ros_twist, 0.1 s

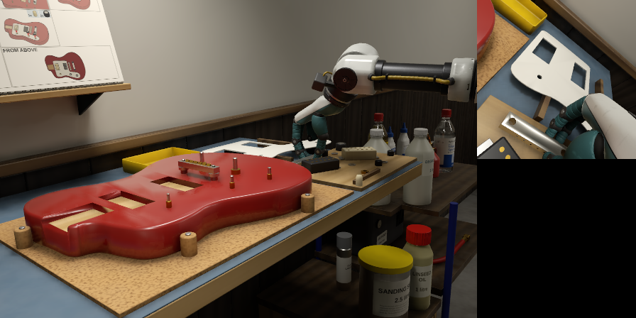R 472 -527 23, 0 0 -100, 93 -38 0, 15, tips 15 32 124, 24 61 126, 7 62 125, -10 40 59, -21 40 53. Base. Camera 221 414 258, 40 -89 -24, -91 -40 -4

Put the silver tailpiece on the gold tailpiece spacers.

twist: {linear: {x: 0.001, y: -0.002, z: 0.066}, angular: {x: 0.00, y: 0.00, z: 0.00}}
gripper: {position: 0.000}
thumb: {thumb_x: 0.000, thumb_y: 0.000, thumb_z: 0.000}
index: {index_x: 0.000, index_y: 0.000, index_z: 0.000}
middle: {middle_x: 0.000, middle_y: 0.000, middle_z: 0.000}
ring: {ring_x: 0.000, ring_y: 0.000, ring_z: 0.000}
little: {little_x: -0.005, little_y: 0.010, little_z: -0.018}
cmd_vel: {linear: {x: 0.000, y: 0.000}, angular: {z: 0.00}}
